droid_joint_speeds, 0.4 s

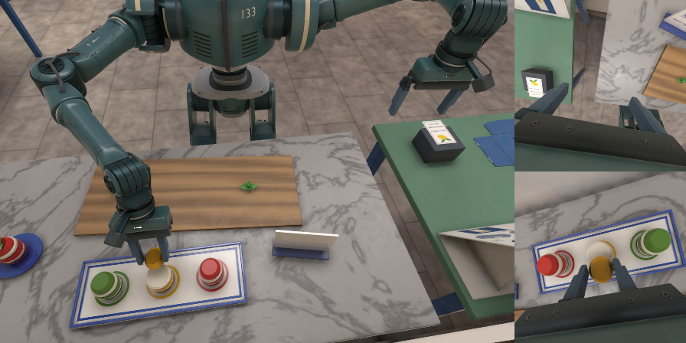R joints 91 29 -97 71 -103 64 42, 655 -175 965, 42 4 -91, 7 -100 -1, 44. L joints -18 114 29 94 114 -97 15, 400 448 1149, 0 0 -100, 0 -100 0, 110. Torso joints 412. Base. Camera 870 27 1585, -57 6 -82, 6 100 3

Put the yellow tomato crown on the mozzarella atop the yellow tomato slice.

[-0.01, -0.02, 0.00, -0.04, 0.01, 0.00, -0.02, 0.60, 0.00, 0.00, 0.00, 0.00, 0.00, 0.00, 0.00, 0.00, 0.000, 0.000, 0.000, 0.000]
